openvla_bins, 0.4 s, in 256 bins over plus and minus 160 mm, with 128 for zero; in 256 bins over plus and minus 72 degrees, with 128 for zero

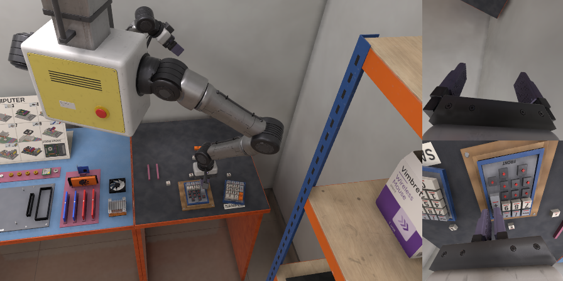R -31 177 1593, -7 71 70, -98 10 -19, 9. L -151 -394 1507, 56 36 75, -43 -65 63, 94. Base. Camera 1298, 7 -71 -70

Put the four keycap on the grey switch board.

141 90 174 129 120 120 68 128 128 128 128 128 128 255 128 128 128
